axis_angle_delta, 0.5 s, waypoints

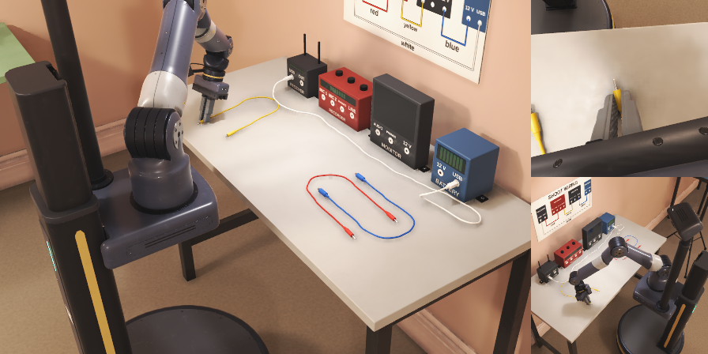R 355 391 816, -36 -9 -93, -26 97 0, 8. Base. Camera -346 -1253 1797, 40 72 -56, 86 -51 -5

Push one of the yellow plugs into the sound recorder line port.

position: 1.5 -1.7 6.4; rotation: -0.02 -0.03 -1.00 11.9; gripper: 0.0
base: 0.0 0.0 0.0
